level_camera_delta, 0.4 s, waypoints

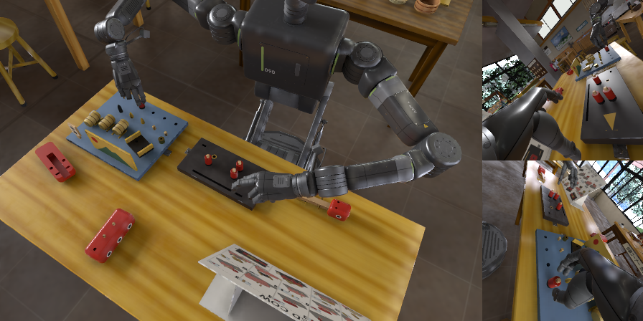R -343 847 822, 0 100 0, 42 0 -91, 33, tips 15 23 124, 24 70 126, 6 71 125, -10 41 66, -22 39 60. L 47 819 433, -43 90 5, 90 43 -10, 96, tips 15 12 123, 23 -106 124, 6 -106 125, -10 -40 66, -21 -39 60. Base. Camera 900, 1 83 55, 100 -1 0

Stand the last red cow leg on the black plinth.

R500520500500500500493t501506499i499497499m500496499r500500500l501501499 L500500500t500500500i499500500m500500500r500500500l500500501 B500501500
